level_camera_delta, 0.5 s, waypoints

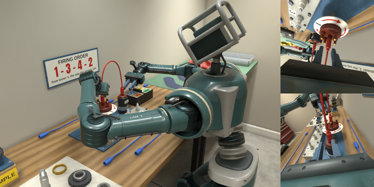R -75 482 1238, -41 30 -86, -90 0 43, 27. L -192 441 1043, 8 64 77, -99 -3 13, 27. Base. Camera 1466, 0 39 92, 100 1 0

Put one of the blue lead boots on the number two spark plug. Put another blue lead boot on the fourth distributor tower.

R561515508536503479513 L527485491463510513513 B500500500
